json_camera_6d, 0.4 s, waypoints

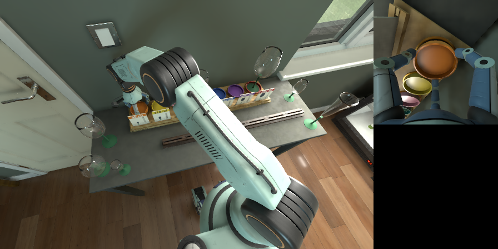R -257 -90 801, 0 48 88, -24 -85 46, 85, tips 0 -51 146, 44 24 146, -44 24 147. Base. Head -14 62. Camera 717, 0 -47 -88
{"arm": {"position": [-0.257, -0.090, 0.801], "rotation": [-0.972, 0.207, -0.111, -0.235, -0.854, 0.463], "gripper": 0.085, "thumb": [0.000, -0.051, 0.146], "index": [0.044, 0.024, 0.146], "middle": [-0.044, 0.024, 0.147]}, "base": [0.000, 0.000, 0.000], "head": [-0.240, 1.086]}

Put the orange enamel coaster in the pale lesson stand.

{"arm": {"position": [-0.256, -0.089, 0.804], "rotation": [-0.972, 0.208, -0.111, -0.236, -0.853, 0.466], "gripper": 0.070, "thumb": [0.000, -0.038, 0.145], "index": [0.021, 0.015, 0.142], "middle": [-0.021, 0.013, 0.143]}, "base": [0.000, 0.000, 0.000], "head": [-0.238, 1.086]}
